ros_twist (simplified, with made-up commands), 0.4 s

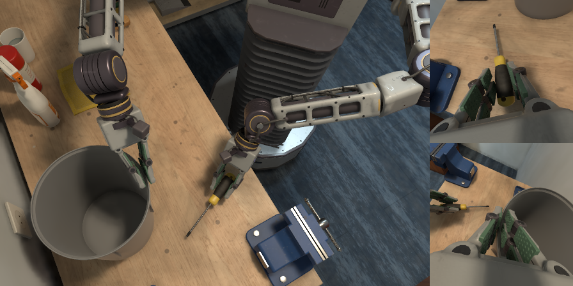R 781 -253 263, 49 42 -76, 72 -69 9, 10. L 688 -80 58, 58 -16 -80, -28 -96 -1, 33. Camera 974 -73 972, -40 -7 -91, -28 96 5

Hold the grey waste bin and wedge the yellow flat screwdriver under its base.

right_twist: {linear: {x: 0.000, y: 0.000, z: 0.000}, angular: {x: 0.00, y: 0.00, z: 0.00}}
right_gripper: {position: 0.000}
left_twist: {linear: {x: -0.040, y: -0.040, z: 0.003}, angular: {x: 0.00, y: 0.03, z: -0.62}}
left_gripper: {position: 0.015}
